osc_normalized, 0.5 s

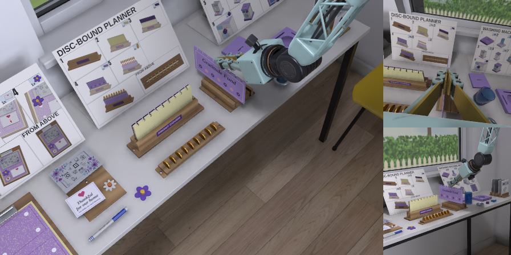R 1063 -17 186, 82 -2 -58, -3 -100 0, 0. Camera 374 698 1186, 46 -37 -80, -69 -72 -6

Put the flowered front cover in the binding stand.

[0.031, 0.151, 0.451, -0.004, -0.007, 0.292, 1.00]
